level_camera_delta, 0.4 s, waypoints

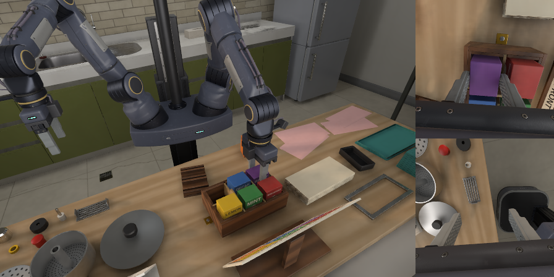R -450 347 509, 0 100 0, -34 1 94, 76. L 120 508 514, 1 100 2, 43 1 -90, 48. Base. Camera 599, -4 58 81, 100 7 0

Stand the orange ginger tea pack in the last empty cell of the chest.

R500500500 L501465524499504501522
